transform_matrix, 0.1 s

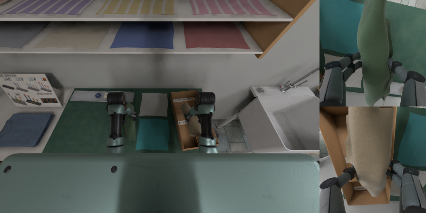R 408 -221 193, 0 1 -100, -12 99 1, 56, tips 0 -42 145, 12 30 147, -12 31 147. L 406 209 193, 0 0 -100, -12 99 0, 58, tips 0 42 145, 12 -35 147, -12 -31 147. Base. Head 0 60. Camera 120 0 860, 49 0 -87, 0 -100 0
right matrix: -0.993 -0.119 0.000 0.408 -0.119 0.993 0.005 -0.221 0.000 0.005 -1.000 0.193; gripper: 0.056; thumb: 0.000 -0.042 0.145; index: 0.012 0.030 0.147; middle: -0.012 0.031 0.147
left matrix: -0.993 -0.118 -0.004 0.406 -0.118 0.993 0.002 0.209 0.004 0.002 -1.000 0.193; gripper: 0.058; thumb: 0.000 0.042 0.145; index: 0.012 -0.035 0.147; middle: -0.012 -0.031 0.147
base: 0.000 0.000 0.000
head: 0.000 1.052

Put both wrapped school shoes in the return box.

right matrix: -0.993 -0.119 0.000 0.407 -0.119 0.993 0.006 -0.221 -0.001 0.006 -1.000 0.193; gripper: 0.041; thumb: 0.000 -0.021 0.141; index: 0.012 0.012 0.142; middle: -0.012 0.014 0.143
left matrix: -0.993 -0.118 -0.004 0.406 -0.118 0.993 0.003 0.209 0.003 0.003 -1.000 0.194; gripper: 0.043; thumb: 0.000 0.020 0.141; index: 0.012 -0.015 0.143; middle: -0.012 -0.016 0.143
base: 0.000 -0.008 0.000
head: -0.002 1.052
